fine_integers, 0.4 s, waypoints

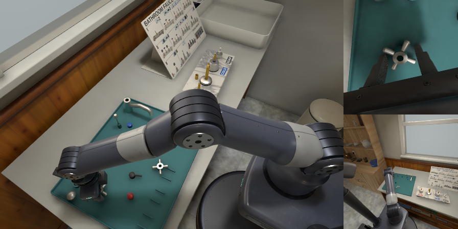R 580 345 25, 0 0 -100, 66 -75 0, 49. Base. Camera 250 404 749, 31 -50 -81, -86 -51 -2
58048,34507,2529,-29351,-11096,22,4923,0,0,0

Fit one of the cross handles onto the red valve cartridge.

58057,34491,2575,-29348,-11098,11,923,13,22,9
